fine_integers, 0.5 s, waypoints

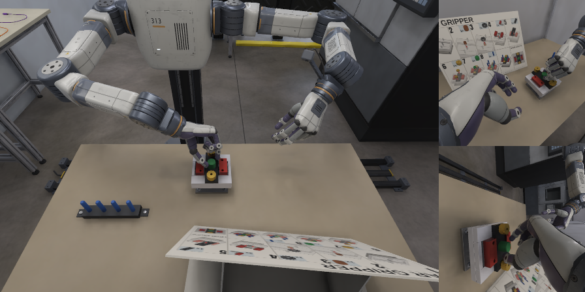R 577 143 102, 45 37 -81, -64 77 0, 15, tips 15 26 124, 15 68 125, 6 43 74, -10 40 66, -21 39 59. L 529 334 165, -15 -56 -82, -97 25 0, 32, tips 15 -23 124, 24 -71 125, 6 -71 125, -10 -40 66, -21 -39 59. Camera 980 152 607, -67 2 -74, 2 100 1
57652,14256,10202,-8603,23918,2725,1533,1533,2559,12396,1544,6842,12510,617,4342,7368,-964,4034,6564,-2115,3923,5895,52929,33425,16530,15937,-20655,5019,3246,1537,-2322,12433,2418,-7053,12526,622,-7081,12515,-959,-3996,6606,-2141,-3917,5923

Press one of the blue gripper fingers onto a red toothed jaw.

56413,14297,15920,-6833,19948,4105,912,1483,2603,12412,1497,6732,12529,639,4332,7436,-962,4026,6642,-2145,3920,5981,52905,33417,16554,15938,-20659,5021,3239,1550,-2292,12435,2426,-7133,12530,624,-7075,12518,-959,-3996,6611,-2116,-3921,5875
